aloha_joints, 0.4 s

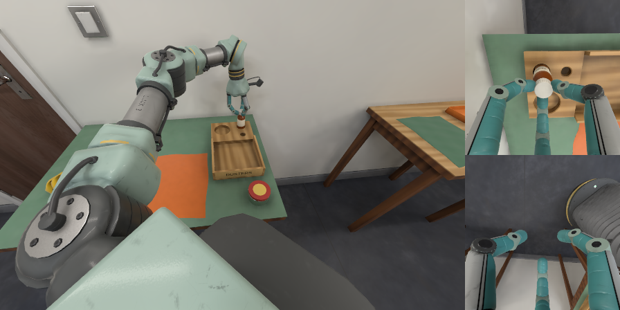R joints 116 79 -91 118 -128 141 58, 347 -420 215, 0 0 -100, -33 94 0, 54, tips 0 -35 146, 30 17 147, -30 17 147. L joints 100 42 -106 51 -104 101 -131, 620 411 110, 5 -10 -99, -29 -95 8, 19, tips 0 22 145, 17 -10 145, -10 -5 145. Torso joints 264. Base. Head 37 47. Camera 88 48 519, 54 41 -73, 60 -80 0
[1.752, 0.741, -1.858, 0.895, -1.820, 1.765, -2.289, 0.13, 0.000, 0.022, 0.145, 0.017, -0.010, 0.145, -0.010, -0.005, 0.145, 2.033, 1.379, -1.591, 2.053, -2.236, 2.456, 1.007, 0.38, 0.000, -0.035, 0.146, 0.030, 0.017, 0.147, -0.030, 0.017, 0.147, 0.264, 0.000, 0.000, 0.000, 0.649, 0.821]

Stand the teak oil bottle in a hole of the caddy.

[1.750, 0.740, -1.858, 0.893, -1.819, 1.764, -2.290, 0.19, 0.000, 0.027, 0.145, 0.021, -0.012, 0.146, -0.014, -0.008, 0.146, 2.033, 1.379, -1.592, 2.052, -2.236, 2.456, 1.007, 0.38, 0.000, -0.036, 0.146, 0.030, 0.017, 0.147, -0.030, 0.017, 0.147, 0.264, 0.000, 0.000, 0.000, 0.649, 0.821]
